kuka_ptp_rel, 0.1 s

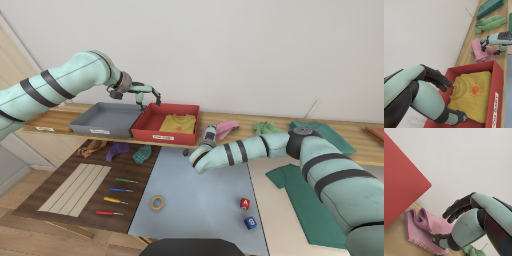R joints 76 32 -91 108 56 -142 168, 520 -90 378, 66 -25 -71, 66 -25 71, 32, tips 13 17 104, 17 61 105, 4 62 105. L joints 75 67 -51 101 112 -72 26, 511 158 533, 9 -10 -99, -68 72 -13, 49, tips 12 -8 105, 18 -70 105, 3 -70 105. Torso joints 412. Base. Head 0 40. Camera 83 1 793, 76 0 -65, 0 -100 0

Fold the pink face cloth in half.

R: PTP_REL {A1 0.25, A2 0.92, A3 -0.60, A4 0.20, A5 -2.75, A6 4.15, A7 -2.32}
L: PTP_REL {A1 0.06, A2 0.00, A3 0.00, A4 -0.02, A5 0.04, A6 -0.05, A7 0.02}
L: GRIP(49.7)
